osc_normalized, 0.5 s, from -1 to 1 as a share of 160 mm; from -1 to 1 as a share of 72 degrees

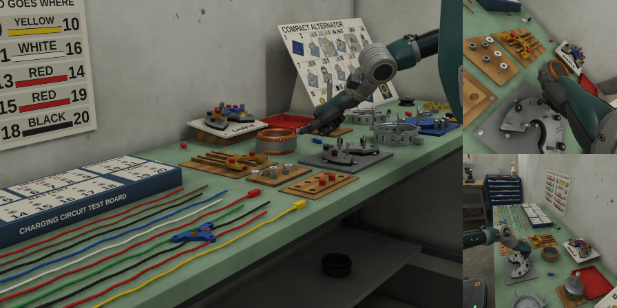R 515 -273 29, -1 0 -100, 98 18 -1, 0, tips 55 99 78, 23 47 56, 5 45 53, -12 42 47, -30 43 44. Base. Camera -179 815 368, 66 -71 -27, -74 -67 -4

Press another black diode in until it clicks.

[0.002, -0.160, 0.010, 0.006, 0.007, 0.391, 1.00, 0.000, 0.000, 0.000, 0.000, 0.000, 0.000, 0.000, 0.000, 0.000, 0.000, 0.000, 0.000, 0.000, 0.000, 0.000, 0.000, 0.000, 0.000]
